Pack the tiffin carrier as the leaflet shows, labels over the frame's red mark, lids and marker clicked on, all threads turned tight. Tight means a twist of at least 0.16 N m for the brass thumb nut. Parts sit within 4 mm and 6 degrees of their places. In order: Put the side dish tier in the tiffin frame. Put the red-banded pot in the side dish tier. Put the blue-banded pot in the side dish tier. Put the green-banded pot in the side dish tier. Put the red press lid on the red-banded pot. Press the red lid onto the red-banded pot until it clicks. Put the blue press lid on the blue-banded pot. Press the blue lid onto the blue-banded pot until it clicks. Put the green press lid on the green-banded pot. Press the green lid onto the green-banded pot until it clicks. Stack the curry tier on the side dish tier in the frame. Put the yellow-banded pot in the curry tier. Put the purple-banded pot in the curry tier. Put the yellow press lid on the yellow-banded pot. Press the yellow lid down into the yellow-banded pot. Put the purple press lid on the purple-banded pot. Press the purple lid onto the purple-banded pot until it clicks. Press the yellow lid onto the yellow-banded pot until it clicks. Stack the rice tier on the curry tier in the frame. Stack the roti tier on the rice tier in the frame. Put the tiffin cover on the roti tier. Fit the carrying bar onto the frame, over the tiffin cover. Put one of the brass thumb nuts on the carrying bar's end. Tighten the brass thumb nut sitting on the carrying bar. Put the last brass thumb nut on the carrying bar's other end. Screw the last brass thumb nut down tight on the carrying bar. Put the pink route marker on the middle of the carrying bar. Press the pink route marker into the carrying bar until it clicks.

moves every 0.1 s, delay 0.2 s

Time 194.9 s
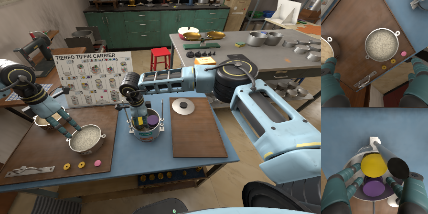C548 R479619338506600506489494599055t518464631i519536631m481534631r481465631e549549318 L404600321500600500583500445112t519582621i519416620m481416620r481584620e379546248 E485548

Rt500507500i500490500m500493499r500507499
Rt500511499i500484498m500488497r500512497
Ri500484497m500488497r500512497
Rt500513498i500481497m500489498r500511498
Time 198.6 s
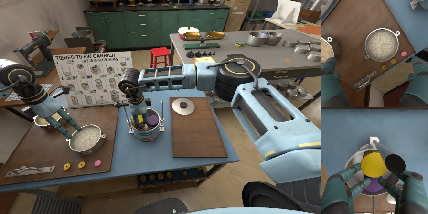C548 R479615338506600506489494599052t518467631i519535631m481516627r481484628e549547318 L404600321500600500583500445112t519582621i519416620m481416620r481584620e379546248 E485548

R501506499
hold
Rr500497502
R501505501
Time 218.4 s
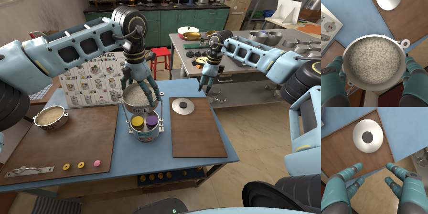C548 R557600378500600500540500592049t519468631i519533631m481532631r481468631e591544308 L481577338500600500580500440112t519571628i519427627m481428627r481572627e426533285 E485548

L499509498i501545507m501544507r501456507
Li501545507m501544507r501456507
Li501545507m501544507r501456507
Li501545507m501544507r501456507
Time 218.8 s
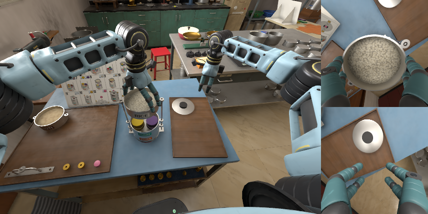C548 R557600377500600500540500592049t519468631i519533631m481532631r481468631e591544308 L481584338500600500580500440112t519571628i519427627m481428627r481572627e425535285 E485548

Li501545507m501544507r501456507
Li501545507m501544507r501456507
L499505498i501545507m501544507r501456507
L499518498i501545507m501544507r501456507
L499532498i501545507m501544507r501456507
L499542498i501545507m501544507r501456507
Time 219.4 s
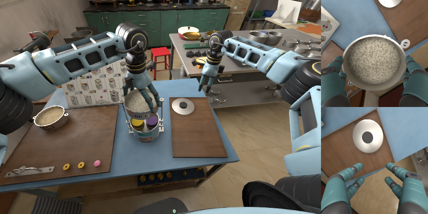C548 R557600377500600500540500592049t519468631i519533631m481532631r481468631e591544308 L481585338500600500580500440112t519571628i519427627m481428627r481572627e425536285 E485548

L499543498i501545507m501544507r501457507
L499536498i501545507m501544507r501457507
L499527498i501545507m501544507r501457507
L500518498i501545507m501544507r501457507
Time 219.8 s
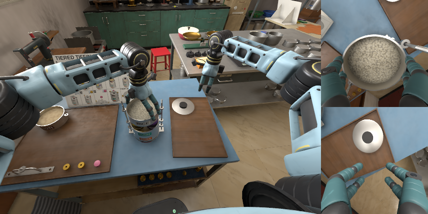C548 R557600378500600500540500592049t519468631i519533631m481532631r481468631e591544308 L481598338500600500580500440112t519571627i519427627m481428628r481572627e424542286 E485548

L500511499i501545507m501544507r501457507
Li501545507m501544507r501457507
Lt498470507i501545507m501544507r501457507
L499500498500501500500i501545507m501544507r501457507
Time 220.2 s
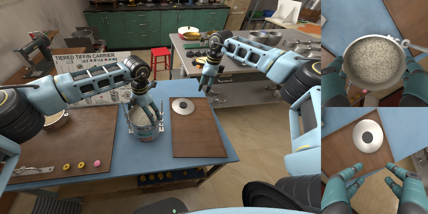C548 R557600377500600500540500592049t519468631i519533631m481532631r481468631e591544308 L481606338500600500580500440112t519571627i519427627m481428628r481572627e424546286 E485548

Li501545507m501544507r501457507
L499500498500500500500i501545507m501544507r501457507
L499501498t499485505i501522507m501522507r501479507
Lt500501500i500501500m500501500r500501500
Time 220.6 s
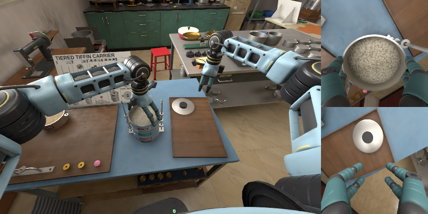C548 R557600378500600500540500592049t519468631i519533631m481532631r481468631e591544308 L481606338500600499580500439112t519571627i519427627m481427627r481572627e424546286 E485548

L499500499t500502499i500498499m500498499r500502499
Lt500504497i500497497m500496497r500504497
Lt500511493i500490493m500489493r500510493
Lt499515491i500487491m500487491r500513491
Lt499510494i500491494m500491494r500509494
Lt500503498i500496498
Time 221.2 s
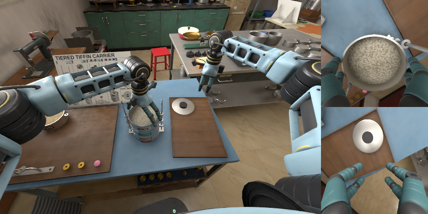C548 R557600378500600500540500592049t519468631i519533631m481532631r481468631e591544308 L481607338500600499580500439112t519580622i519420622m481420623r481580623e424546287 E485548

L499491498r500502499
L499477498
L499458498
L499440499
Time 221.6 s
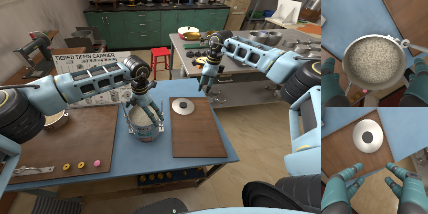C548 R557600378500600500540500592049t519468631i519533631m481532631r481468631e591544308 L481605338500600499580500439112t519586619i519414619m481414619r481586619e424546286 E485548

L493433496
L483437492
L465451485
L447468478
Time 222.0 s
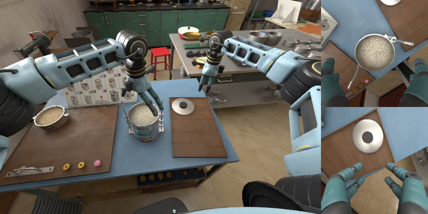C548 R557600378500600500540500592049t519468631i519533631m481532631r481468631e591544308 L480588337500600500580500439112t519586619i519413619m481414619r481587618e424538285 E485548

L432482472499499500500e443493471
L425490469
L423493468499499500500
L423494467499499501500
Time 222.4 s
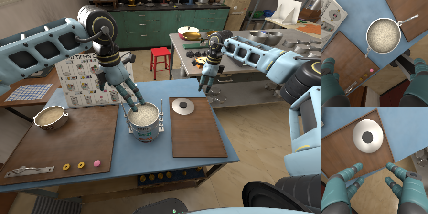C548 R557600378500600500540500592049t519468631i519533631m481532631r481468631e591544308 L462574330500600500580500440112t519586619i519413619m481414619r481587618e410532279 E485548

L422495467499498501500
L422495467
L423495468
L426496469e471508451
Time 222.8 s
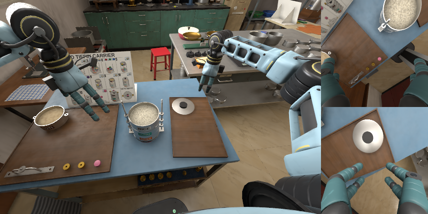C548 R557599378500600500540500592049t519468631i519533631m481532631r481468631e591544308 L435572320500600501581500441112t519586619i519413619m481414619r481587618e390534263 E485548

L436496473499499501500e479506458
L450497478
L468498485
L484500492
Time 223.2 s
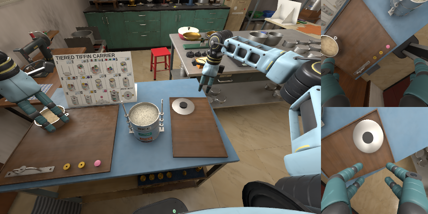C548 R557600378500600500540500592049t519468631i519533631m481532631r481468631e591544308 L413571311501600501581500441112t519586619i519413619m481414619r481587618e379537245 E485548

L494500497
hold
hold
hold
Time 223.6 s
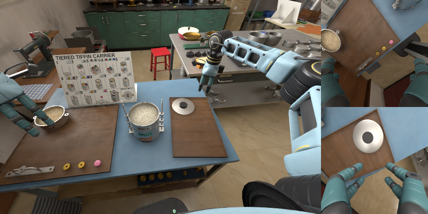C548 R557600378500600500540500592049t519468631i519533631m481532631r481468631e591544308 L405570308500600500581500442112t519586619i519413619m481414619r481587618e376538240 E485548

hold
hold
L501500499
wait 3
B500501499
B500505490
B500514474
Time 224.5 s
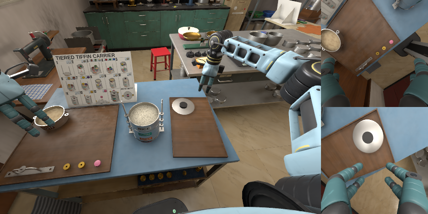C548 R557600378500600500540500592049t519468631i519533631m481532631r481468631e591544308 L405570308500600500581500442112t519586619i519413619m481414619r481587618e376538240 E485548

L499500499 B501523457
B502530444
B502533438
B502533439
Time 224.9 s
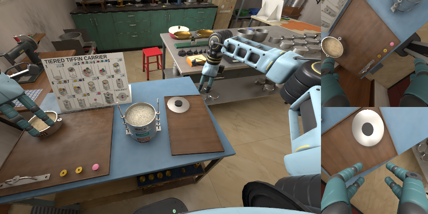C548 R557600378500600500540500592049t519468631i519533631m481532631r481468631e590544311 L405570308499600500581500442112t519586619i519413619m481414619r481587618e377538238 E485548

B502528447
B501521460
B500512477
hold
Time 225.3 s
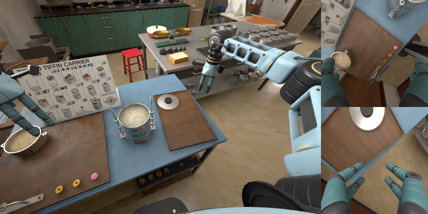C548 R558599378500600500540500592049t519468631i519533631m481532631r481468631e591544310 L405570308500600500581500442112t519586619i519413619m481414619r481587618e378538239 E485548

hold
hold
hold
hold
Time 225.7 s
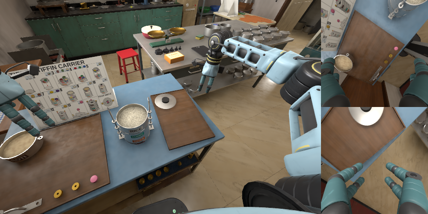C548 R557600378500600500540500592049t519468631i519533631m481532631r481468631e591544308 L405570308500600500581500442112t519586619i519413619m481414619r481587618e376538240 E485548

E502500
E519500
E548500
E579500
